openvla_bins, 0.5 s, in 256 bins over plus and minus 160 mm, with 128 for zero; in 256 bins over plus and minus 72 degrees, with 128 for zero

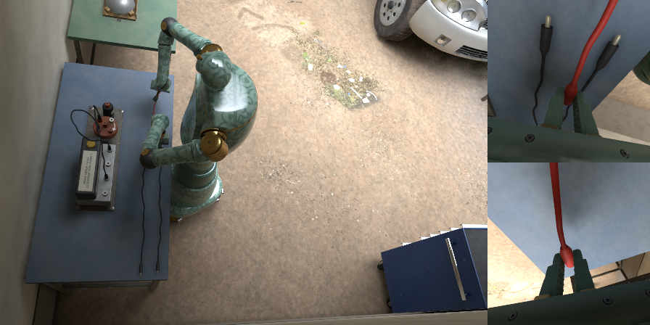R -501 -435 2156, -31 -2 95, -94 -17 -31, 14. L -481 -57 1990, -25 73 64, 94 1 35, 14. Base. Camera 1924, 26 -40 -88

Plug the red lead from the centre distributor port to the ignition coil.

131 118 61 95 119 138 1 130 95 71 160 110 128 0 128 128 128
